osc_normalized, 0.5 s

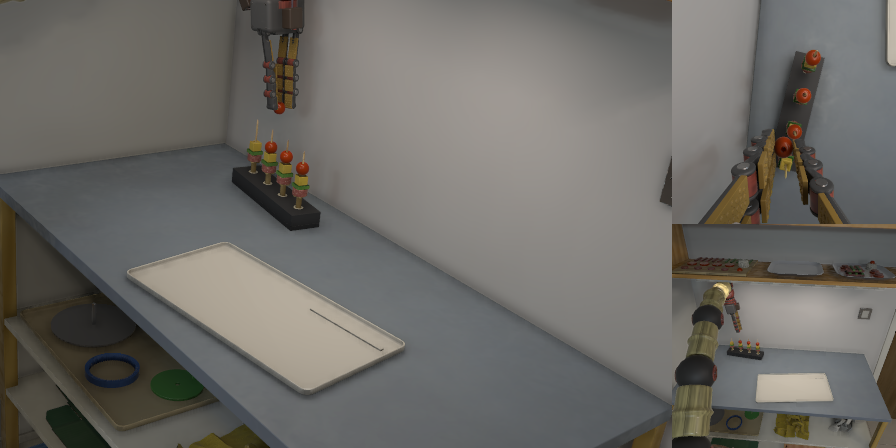R 802 296 191, 6 -14 -99, -92 -38 0, 20. Base. Camera 122 -1260 691, 43 81 -40, 90 -42 12

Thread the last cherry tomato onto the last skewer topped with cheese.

[-0.091, 0.267, 0.041, -0.008, -0.003, -0.007, 0.76, 0.000, 0.000, 0.000]
